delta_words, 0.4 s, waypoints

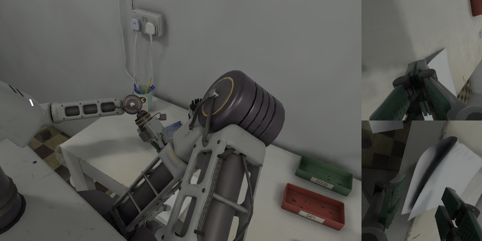R -44 735 432, 37 73 58, 38 -69 62, 56. L -17 712 672, 61 68 -40, 58 -73 -36, 0. Camera 770, 2 63 78, 100 -4 0

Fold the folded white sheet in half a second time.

R down 8 tipaway 2 tipright 1 L right 8 down 4 near 4 tipright 1
